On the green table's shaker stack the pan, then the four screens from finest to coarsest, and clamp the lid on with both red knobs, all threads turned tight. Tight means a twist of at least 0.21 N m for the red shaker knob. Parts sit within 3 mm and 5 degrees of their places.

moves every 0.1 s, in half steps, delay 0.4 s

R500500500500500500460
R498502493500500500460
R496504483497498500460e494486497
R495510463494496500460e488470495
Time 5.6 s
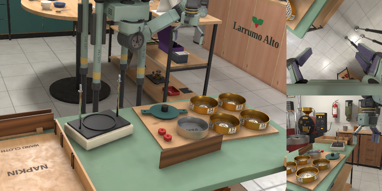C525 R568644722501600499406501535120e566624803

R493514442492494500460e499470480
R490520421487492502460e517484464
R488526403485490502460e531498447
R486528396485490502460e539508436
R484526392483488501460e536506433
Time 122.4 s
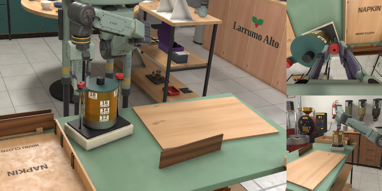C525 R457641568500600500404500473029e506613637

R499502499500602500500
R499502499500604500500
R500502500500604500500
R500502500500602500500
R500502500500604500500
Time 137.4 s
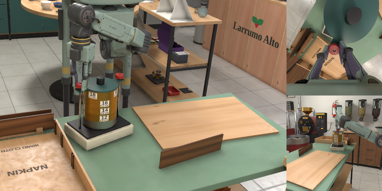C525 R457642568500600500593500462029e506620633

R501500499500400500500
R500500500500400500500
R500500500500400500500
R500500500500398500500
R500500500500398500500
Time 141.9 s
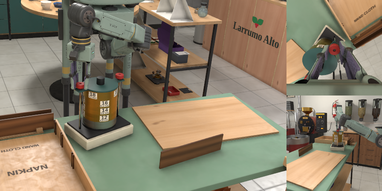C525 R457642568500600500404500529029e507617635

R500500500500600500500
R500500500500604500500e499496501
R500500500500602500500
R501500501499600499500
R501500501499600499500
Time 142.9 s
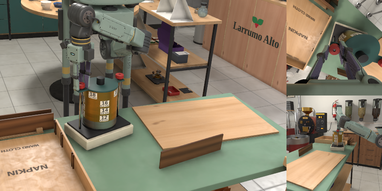C525 R457642568500600500561500579029e506620633

R501500499500598500500
R501500499500576500500
R501500499500556500500
R501500499500530500500
hold
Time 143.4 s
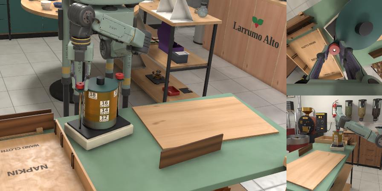C525 R457642568500600500600500496029e507620633

hold
R501500499500478500512
R501500499500456500500
R500500500500430500500
R499500501500408500500
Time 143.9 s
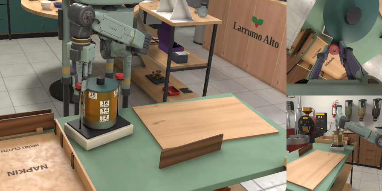C525 R457642568500600500592500461029e506621632

R500500500500402500500
R500500500500398500500
R500500500500398500500
R500500500500398500500
R500500500500398500500
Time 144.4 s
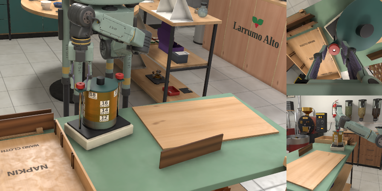C525 R457642568500600500598500520041e507620633

R500500500500400500500
R501500499500400500500
R500500500499400501500
R500498500499398501500
R500500500500398500500
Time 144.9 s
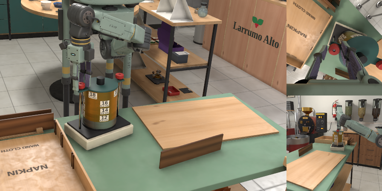C525 R457642568500600500539500592041e507617634

R500500500500400500500
R500500500500398500500
R500498500500400500500
R500500500500398500500
R500500500500400500500
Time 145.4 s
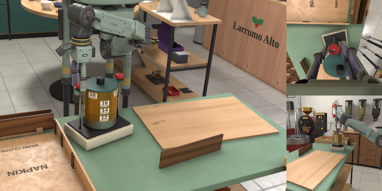C525 R457643568500600500446500584041e507614636

R500500500500400500500
R500500500499400501500e500496500
R499500501499400501500
R500500500500400500500
R500498500500398500500e500502497
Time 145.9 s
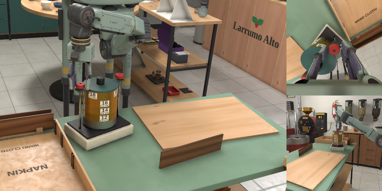C525 R457642568500600500400500503041e506610638

R500500500500400500500
R501502499500400500500e499498501
R500500500500398500500e500506497
R500500500500402500500
R500500500500420500500
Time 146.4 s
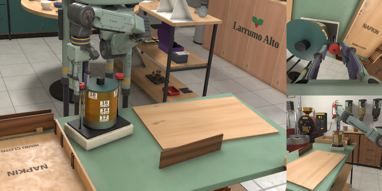C525 R457642568500600500440500420041e506609639

R500498500500446500460
R500500500500472500460
R500500500500498500460
R500500500500520500500
R500500500500540500500
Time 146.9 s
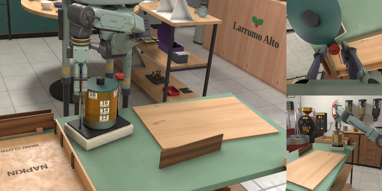C525 R457642568501600500520500402041e506608639

R500500500500570500500
R500500500500592500500
R501500499500600500500
R501500499500604500500
R500500500500602500500
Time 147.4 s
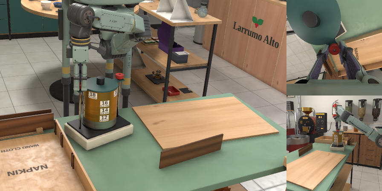C525 R457642568500600500505500400030e506608639

R500500500500604500500
R500500500500602500500
R500500500500606500500
R500500500500602500500
R500500500500604500500
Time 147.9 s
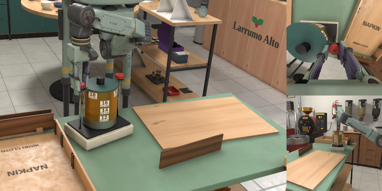C525 R457642568500600500421500438029e507612637

R500500500501604499500
R500500500501602499500
R500500500500600500500
R500500500500604500500
R500500500500602500500
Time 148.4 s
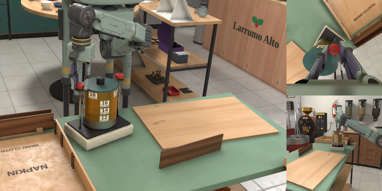C525 R457643568500600500405500533029e507616635

R500500500500604500500
R500500500500602500500
R500500500500602500500e499496501
R500500500499602499500
R500500500499602499500
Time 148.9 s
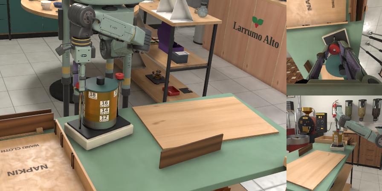C525 R457643568500600500474500597029e507619634

R501500501500604500500
R501500501500600500500
R500500500500580500500
R500500500500558500500e502486507
R501500501500534500500
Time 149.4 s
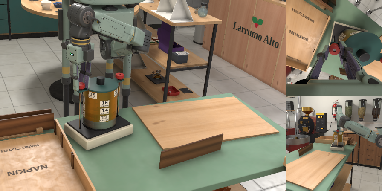C525 R457643568500600500565500576029e507619633

hold
R501500499
hold
R501500499499502499520
hold
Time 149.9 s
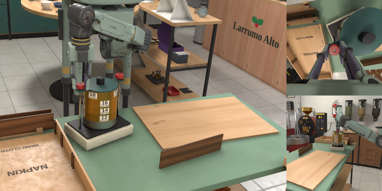C525 R457643568500600500595500531029e507619634

hold
R500500500500500500500
R500500500
hold
R500498500500500500530
R500490500
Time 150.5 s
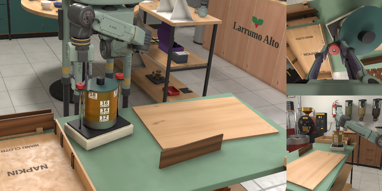C525 R457643568500600500595500530041e507619634

R499478501499500501500
R491462510492500503500
R478452521481500507500
R462458539469500510500
R448470558461500513500
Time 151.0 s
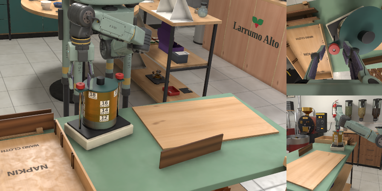C525 R457642568500600500595500530055e507618634

R437490570460500515500
R433506574461500516500
R438516566467502516500e542518519
R450516552474502511500e522536496
R466512534482500508500e512532489
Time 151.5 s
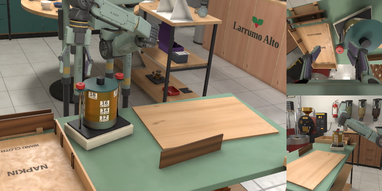C525 R449632577493597478595513529079e516614641

R478508521488500508500
R491504510
R497502503
hold
hold
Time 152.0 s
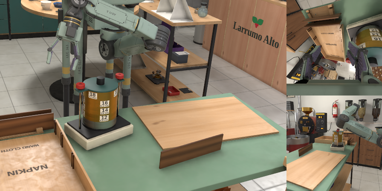C525 R435634592483585451592531522079e525619644

hold
hold
hold
hold
hold
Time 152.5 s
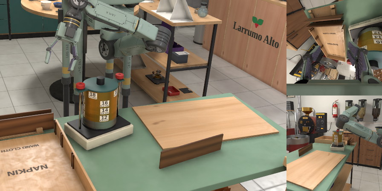C525 R434635594481584449592534521079e526619644

hold
hold
hold
hold
hold
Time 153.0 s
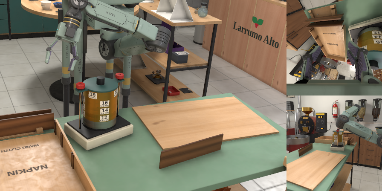C525 R434635594481584449592534521079e526619644

done
